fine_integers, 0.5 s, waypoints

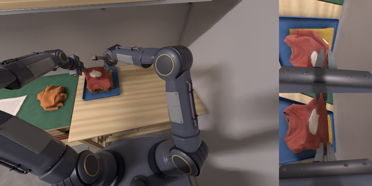R 628 135 976, 50 43 -75, 81 6 58, 7. L 617 274 977, 55 -13 -82, 83 7 55, 7. Base. Head -9 54. Camera 45 -9 1451, 57 -9 -81, -15 -99 0
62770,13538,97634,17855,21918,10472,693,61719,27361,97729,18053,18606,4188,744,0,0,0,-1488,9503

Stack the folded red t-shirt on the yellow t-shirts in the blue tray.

68283,13893,92436,18750,22789,10115,648,67269,27813,92676,18868,19667,2588,468,-3,3,1,-1517,9475
